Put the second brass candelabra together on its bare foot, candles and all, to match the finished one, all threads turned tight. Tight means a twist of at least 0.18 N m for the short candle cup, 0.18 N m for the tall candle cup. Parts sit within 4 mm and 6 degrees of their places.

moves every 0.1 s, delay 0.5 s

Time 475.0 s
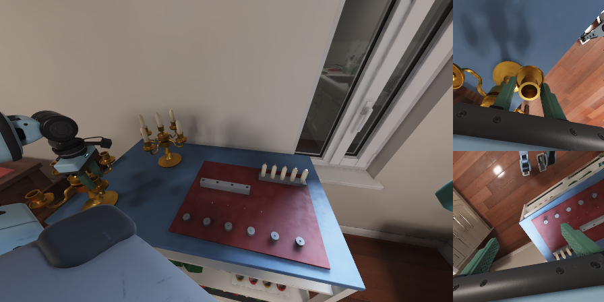C536 R562530263501600501413500550110e616512222 L385600340497600503532504405043e361527268 E530536

L500500500500501500460
L501500500500501500465
hold
L500500500500502500500
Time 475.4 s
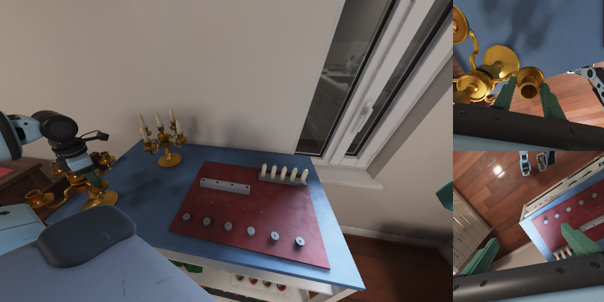C536 R562530263501600501413500550110e616512223 L385600340497600503574504433043e361527268 E530536

L500500500500520500500
L500500500499542501500
L500500500498552501500
L499500501498554501500e498506500
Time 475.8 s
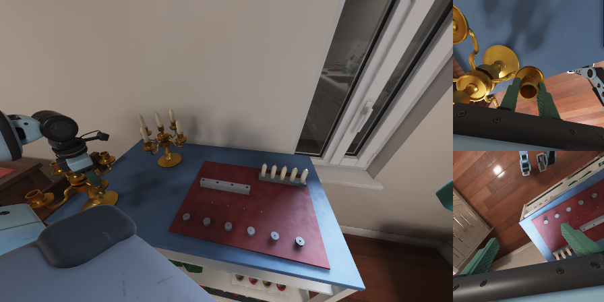C536 R562530263501600501413500550110e616512223 L385600340496600503574505433030e361527268 E530536

L499500501498554501500
L499500501498554501500
L499500500498554502500
L499500501498554502500e499505500
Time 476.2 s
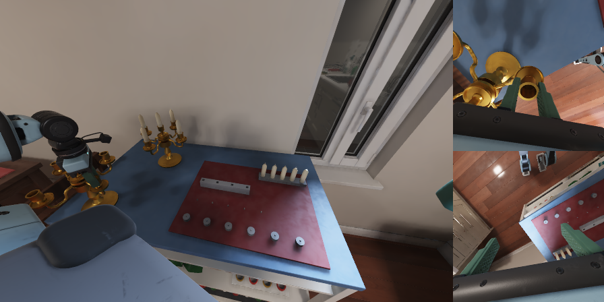C536 R562530263501600501413500550110e616512223 L385600340496600503549504413030e361527268 E530536

L499500501498555501500
L499500501498555501500
L499500501498554502500
L499500501499554502500e499504500
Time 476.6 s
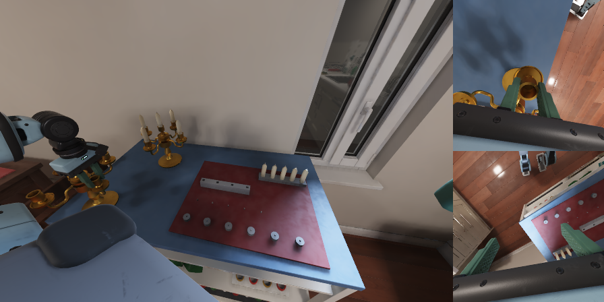C536 R562530263501600501413500550110e616512223 L385601340497600502470502405030e361529268 E530536

L499500501499554501500
L500500501499554501500
L500500501499554502500
L500500501498555502500e499503500
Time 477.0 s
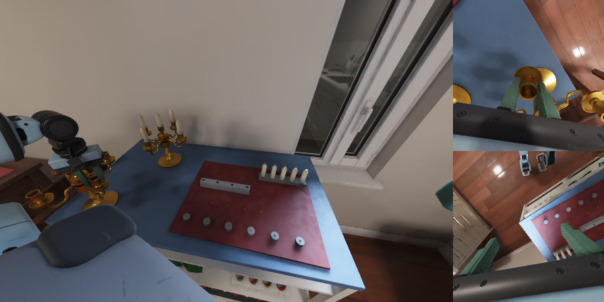C536 R562530263501600501413500550110e616512223 L385600340497600501406498467030e360530268 E530536

L500500501498555502500
L500500500499554502500
L500500500499554502500e499504498
L500500501499555502500
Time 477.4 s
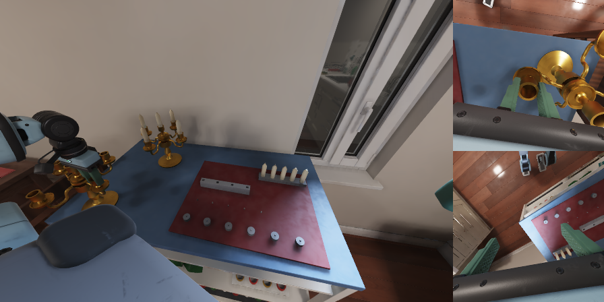C536 R562530263501600501413500550110e616512223 L385601340497600501407497537030e360531268 E530536

L500500501499555501500
L500500501499554501500
L500500500499554502500
L500500500499554502500e499503498
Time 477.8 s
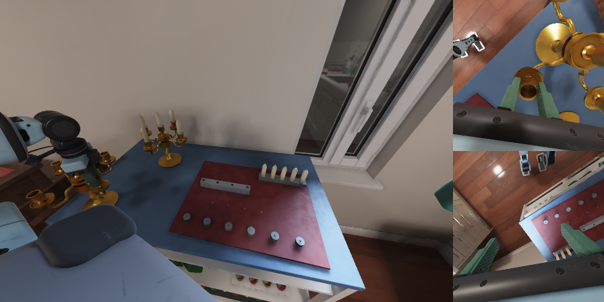C536 R562530263501600501413500550110e616512223 L385601340496600501464498593030e360532268 E530536

L500500500499554501500
L500500500498555501500
L500500500499554502500
L500500501499552501500e499503499
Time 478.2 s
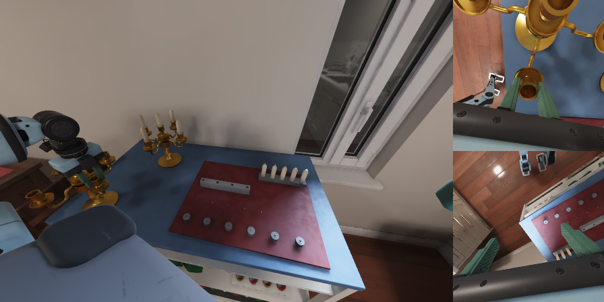C536 R562530263501600501413500550110e616512223 L385601340496600502544500590030e360533268 E530536

L500500501499534501500
L500500501500513501500
hold
hold
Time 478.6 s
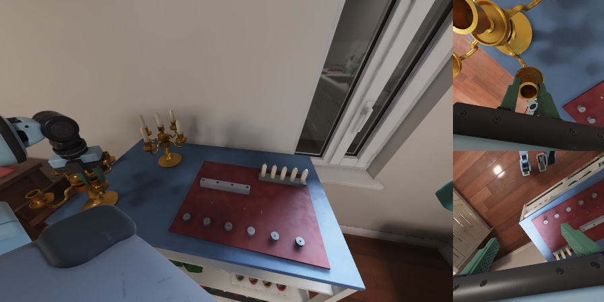C536 R562530263501600501413500550110e616512223 L385601340496600502596503529030e360533268 E530536

L499500500501500501513
hold
L500500500
hold
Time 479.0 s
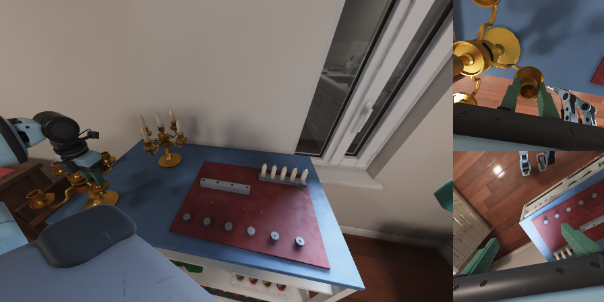C536 R562530263501600501413500550110e616512223 L385601340497600503598504479030e359534268 E530536

L500500500500497500500
L500500500500479499500
L500500500501458499500
L500500500502448499500e500500500
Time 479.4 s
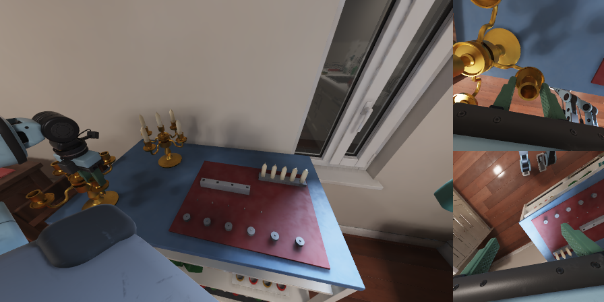C536 R562530263501600501413500550110e616512223 L385601340496600503598505478043e359534268 E530536

L500500500503446499500
L500500500502446499500
L500500500502446499500
L500500500502446499500e501500502
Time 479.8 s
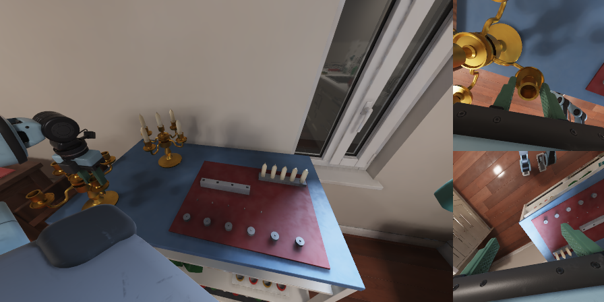C536 R562530263501600501413500550110e616512223 L385601340496600503600504500043e359534268 E530536

L500500500502445499500
L500500500502445499500
L500500500502446499500e500500500
L500500500502446499500
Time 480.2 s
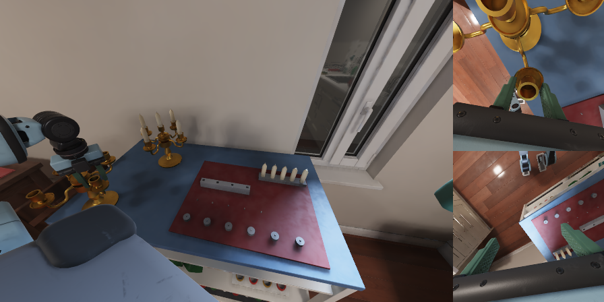C536 R562530263501600501413500550110e616512223 L385601340496600503568501573043e360533268 E530536

L500500500502446499500
L500500500502446499500
L500500500502446499500e500500500
L500500499502446499500
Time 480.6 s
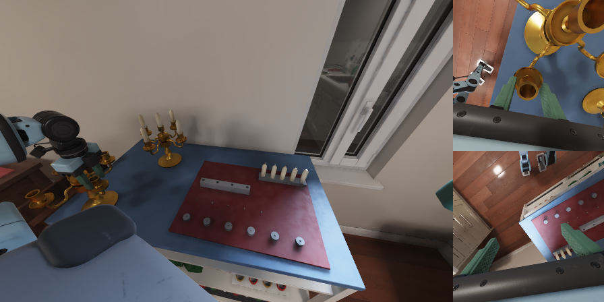C536 R562530263501600501413500550110e616512223 L385601340496600502493498600043e360532268 E530536

L500500500502446499500
L500500500502446499500
L500500500502446499500e500500500
L500500500502445499500
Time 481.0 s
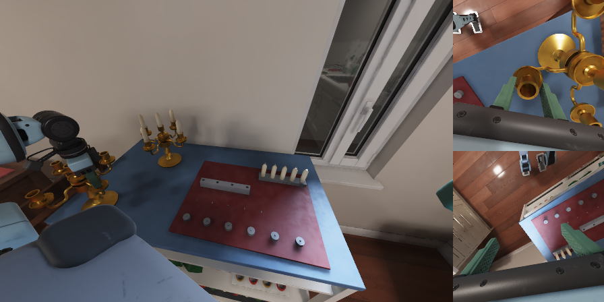C536 R562530263501600501413500550110e616512223 L385601340496600502422496562043e360531268 E530536

L500500500502446499500
L500500500502446499500
L501500500502446499500e500499499
L500500500502446499500
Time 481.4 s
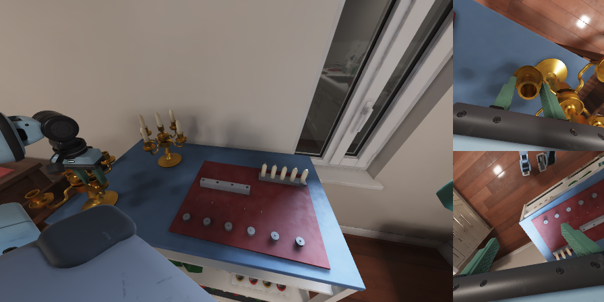C536 R562530263501600501413500550110e616512223 L385601340497600502401497486043e360530268 E530536

L500500500502446499500
L500500500503445499500
L500500500503446499500e500498499
L500500500502446499500
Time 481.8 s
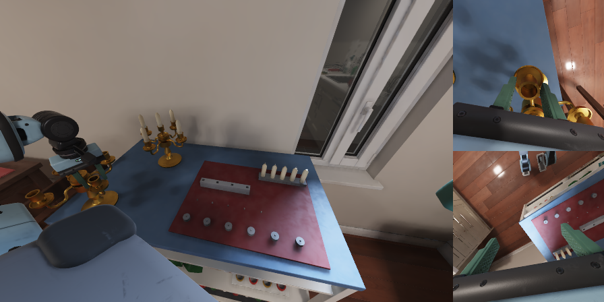C536 R562530263501600501413500550110e616512223 L385601340497600502443500418043e361529268 E530536

L500500500502448499500
L500500500501466500500
hold
L500500500500498500500
